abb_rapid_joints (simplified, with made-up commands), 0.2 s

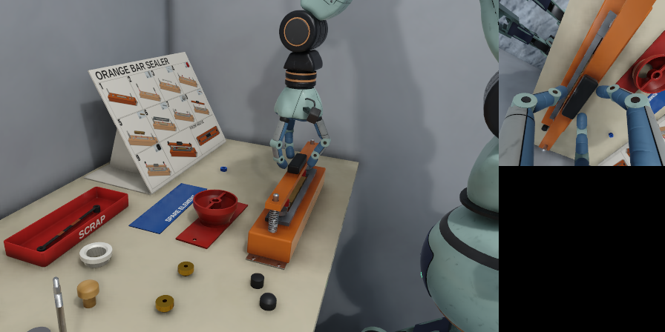R joints 0 9 129 -1 34 -8, 327 -2 132, -4 -1 -100, 99 16 -4, 51, tips 0 -33 147, 29 17 147, -29 17 147. Torso joints 212. Base. Camera 51 748 437, 42 -82 -38, -88 -48 7
MoveAbsJ [-0.2,9.0,128.8,-1.5,34.3,-8.0], v10, fine, tool0;
g_MoveTo 50.8;
Set_thumb [0.0,-33.3,146.7];
Set_index [28.9,16.7,146.5];
Set_middle [-29.0,16.8,146.5];
Set_torso [211.9];
Set_base [0.0,0.0,0.0];

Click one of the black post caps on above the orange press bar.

MoveAbsJ [-0.2,7.3,128.4,-1.4,36.5,-8.0], v80, fine, tool0;
g_MoveTo 44.2;
Set_thumb [0.0,-31.3,146.7];
Set_index [26.9,15.7,146.5];
Set_middle [-26.9,15.8,146.5];
